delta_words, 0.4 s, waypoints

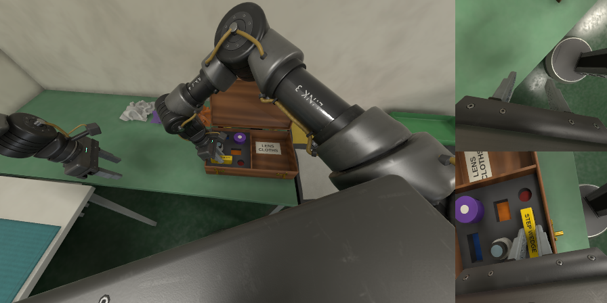R -28 531 332, 45 89 -3, -7 -1 -100, 19. L -365 441 237, 31 94 14, 42 0 -91, 56. Base. Camera 613, 0 83 56, 100 0 0

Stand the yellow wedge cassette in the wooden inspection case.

R down 10 tipaway 0 close 19 L right 0
